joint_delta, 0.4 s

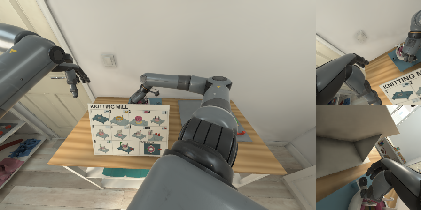R joints -8 86 0 103 112 -57 -62, 490 -449 919, 12 -7 -99, 50 87 0, 42, tips 17 18 123, 26 76 124, 6 76 124, -13 40 67. L joints 94 8 -52 64 68 -74 23, 604 -232 1165, 0 1 -100, -65 76 0, 96, tips 17 13 122, 29 -106 123, 6 -107 125, -18 -107 121. Torso joints 660. Base. Head -58 42. Camera 95 -71 1422, 39 -63 -67, -85 -53 0

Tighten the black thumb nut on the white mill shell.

R458513534513531499463491t500505500i500496500m500496500r500500500 L502500501498501499499500 T499 B500500500
